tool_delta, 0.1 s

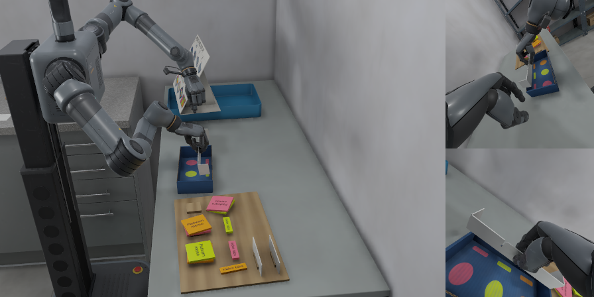R -110 802 1492, 20 98 7, 98 -20 4, 0, tips 17 38 123, 24 52 124, 6 52 124, -13 42 57. L -138 737 1737, 4 100 -7, -46 8 88, 10, tips 17 -28 124, 25 -65 125, 6 -44 75, -13 -40 67. Base. Camera 909, -1 47 88, 100 3 0

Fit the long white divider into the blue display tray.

R500500501502500500500t502514495i499491496m500494497r500499501 L500500500500500500501t500500500i500500500m500500501r500499500
